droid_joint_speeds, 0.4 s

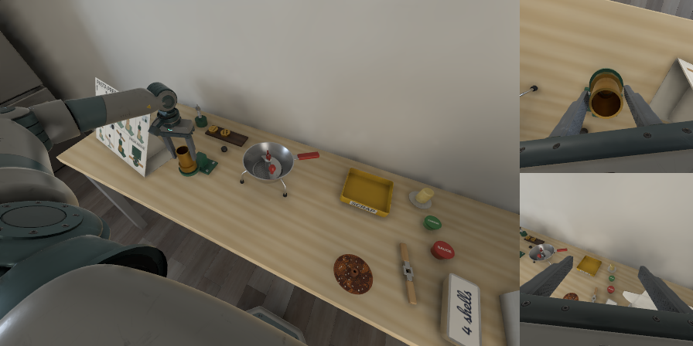R joints -5 85 75 132 -68 92 32, 375 -417 680, 78 29 -55, 32 -95 -5, 128. L joints 46 73 -59 93 -102 79 -142, 515 572 134, -1 0 -100, -34 94 0, 68. Torso joints 843. Base. Head 27 51. Camera 121 35 763, 56 29 -78, 45 -89 0

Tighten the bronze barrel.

[0.00, 0.00, 0.00, 0.00, 0.00, 0.00, 0.00, 0.00, -0.07, -0.01, 0.10, 0.00, -0.02, 0.02, 2.07, 0.47, 0.000, 0.000, 0.000, 0.000, 0.00, 0.00]
